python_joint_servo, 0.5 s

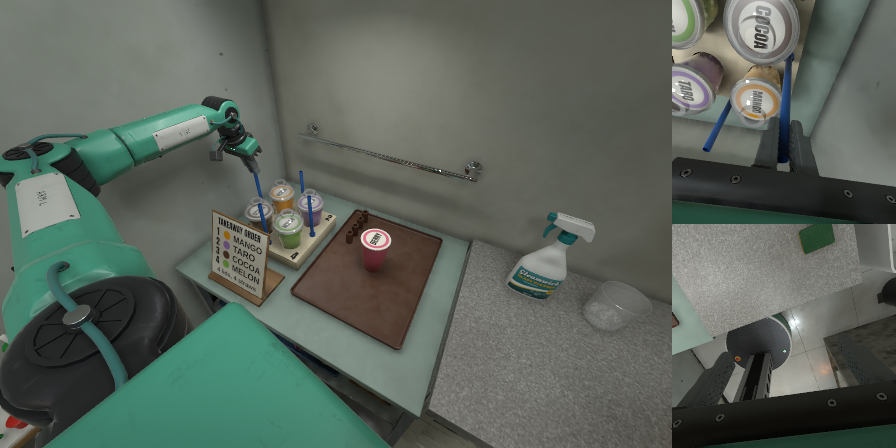R joints -23 133 35 111 -51 80 -140, 489 -306 450, 0 0 -100, 0 -100 0, 110. L joints 88 88 -89 78 -90 70 0, 528 746 241, 30 5 -95, -18 98 -1, 11. Torso joints 743. Base. Head 40 42. Camera 118 56 691, 57 48 -67, 64 -77 0
right.servo_j([-0.398, 2.328, 0.618, 1.945, -0.896, 1.405, -2.442])
right.gripper.move(0.110)
left.servo_j([1.527, 1.542, -1.555, 1.365, -1.563, 1.229, 0.005])
left.gripper.move(0.011)
torso.move(0.743)
base.move(0.000, 0.000, 0.000)
head.move(0.700, 0.733)

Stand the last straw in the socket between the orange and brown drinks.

left.servo_j([1.501, 1.539, -1.568, 1.363, -1.555, 1.188, 0.005])
left.gripper.move(0.008)
